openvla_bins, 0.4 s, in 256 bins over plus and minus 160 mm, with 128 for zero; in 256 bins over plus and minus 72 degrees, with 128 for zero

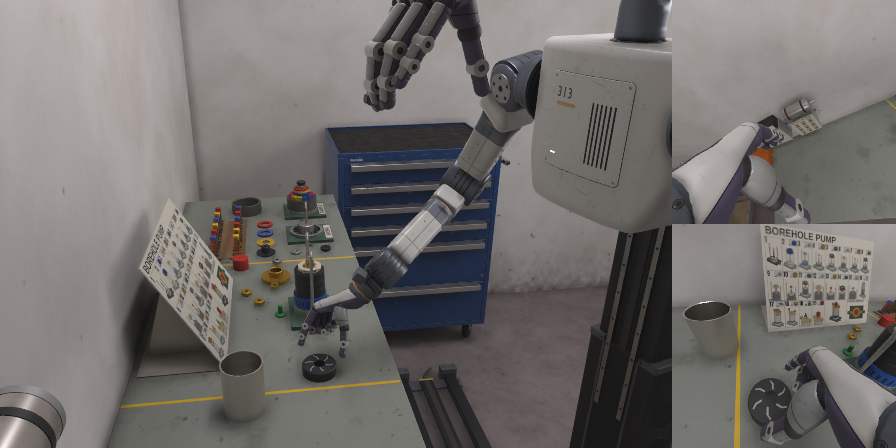R -31 268 1254, -21 98 -7, -90 -16 41, 59, tips 15 -4 124, 15 97 126, 7 43 74, -10 40 66, -22 39 59. L 90 -128 542, 1 92 39, 92 -16 35, 96, tips 15 12 123, 21 -106 124, 4 -106 125, -13 -107 122, -28 -104 102. Base. Camera 1589, -1 -92 -39

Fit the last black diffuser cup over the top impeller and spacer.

128 136 129 128 124 127 157 128 128 128 128 128 128 128 128 128 128 128 128 128 128 128 128 128 128 128 128 128 255 128 128 128 128 128 128 128 128 128 128 128 128 128 128 128 128 128 128
